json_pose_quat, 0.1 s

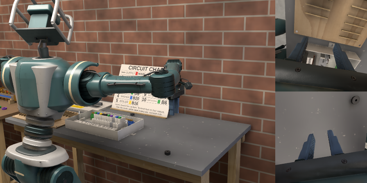R 382 -426 145, 0 0 -100, -100 0 0, 30. L 326 249 109, -1 -1 -100, 100 -1 -1, 58. Base. Camera -846 -1101 569, 79 57 -23, 57 -82 -3
{"right": {"position": [0.382, -0.426, 0.145], "rotation": [0.001, 0.706, -0.708, 0.000], "gripper": 0.030}, "left": {"position": [0.326, 0.249, 0.109], "rotation": [0.000, -0.710, -0.705, 0.005], "gripper": 0.058}, "base": [0.000, 0.000, 0.000]}

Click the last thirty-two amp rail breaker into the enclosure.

{"right": {"position": [0.381, -0.427, 0.144]}, "left": {"position": [0.314, 0.310, 0.109], "rotation": [0.002, -0.709, -0.705, 0.001]}}
